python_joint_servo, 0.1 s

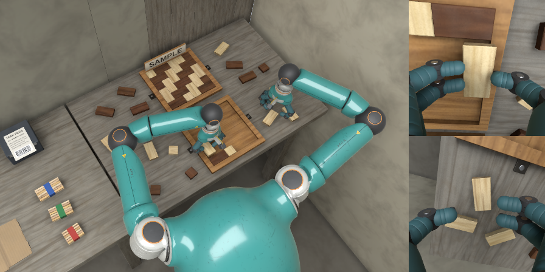R joints 118 106 -76 119 108 -91 9, 422 -362 94, 0 0 -100, 85 52 0, 44, tips 0 -31 130, 12 30 131, -12 30 131. L joints 120 28 -68 103 -86 97 -156, 393 -76 43, 0 1 -100, -24 97 1, 28, tips 0 24 130, 12 -21 131, -12 -21 131. Torso joints 344. Base. Camera -216 254 1423, 42 -22 -88, -37 -93 5
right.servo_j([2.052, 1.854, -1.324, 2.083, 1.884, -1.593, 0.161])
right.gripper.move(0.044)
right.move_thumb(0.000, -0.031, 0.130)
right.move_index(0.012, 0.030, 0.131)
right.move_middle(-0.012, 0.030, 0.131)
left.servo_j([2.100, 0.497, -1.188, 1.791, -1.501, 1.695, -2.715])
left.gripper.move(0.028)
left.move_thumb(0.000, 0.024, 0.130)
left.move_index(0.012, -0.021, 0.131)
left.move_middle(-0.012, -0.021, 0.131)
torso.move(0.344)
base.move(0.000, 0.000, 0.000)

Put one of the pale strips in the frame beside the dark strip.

right.servo_j([2.049, 1.862, -1.321, 2.063, 1.887, -1.601, 0.118])
left.servo_j([2.099, 0.483, -1.194, 1.776, -1.517, 1.688, -2.742])
left.gripper.move(0.014)
left.move_thumb(0.000, 0.019, 0.127)
left.move_index(0.012, -0.016, 0.129)
left.move_middle(-0.012, -0.016, 0.129)
